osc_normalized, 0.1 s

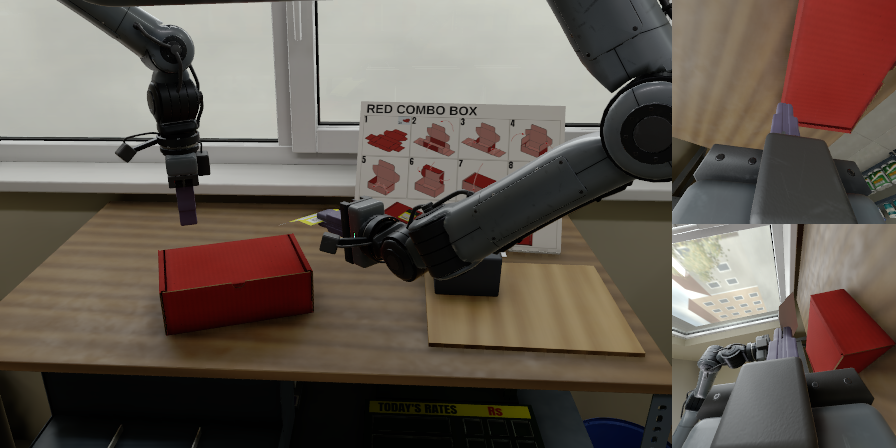R 311 -153 161, 92 36 -12, -10 -6 -99, 0. L 437 70 136, 0 0 -100, -100 -2 0, 0. Base. Camera -593 51 561, 89 -21 -41, -24 -97 -1

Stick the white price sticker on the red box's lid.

[0.011, 0.160, 0.000, 0.010, -0.015, -0.105, 0.99, 0.000, 0.000, 0.000, 0.000, 0.000, 0.000, 1.00, 0.000, 0.000, 0.000]
